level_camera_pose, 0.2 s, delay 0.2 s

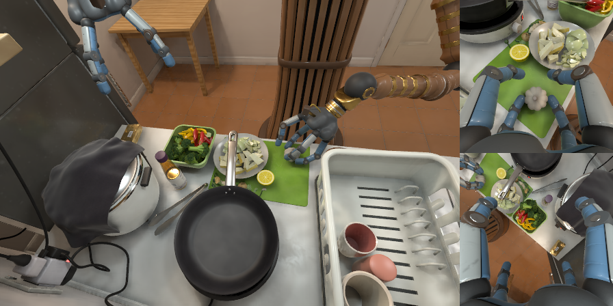R -284 279 498, 10 98 -19, -95 15 26, 195, tips 0 -110 179, 109 0 179, 0 109 179, -109 0 179. L 124 634 445, -70 66 -27, -69 -53 49, 73, tips 0 44 179, 45 0 179, 2 -49 180, -49 2 180. Camera 686, -11 81 58, 99 13 0
R429570374510598481405515526195t500500500i500500500m500500500r500500500 L531658361430566473431447549073t500500500i500500500m500500500r500500500

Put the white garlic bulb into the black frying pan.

L532659361430566473431447549055t500492497i489500496m498513496r513498496
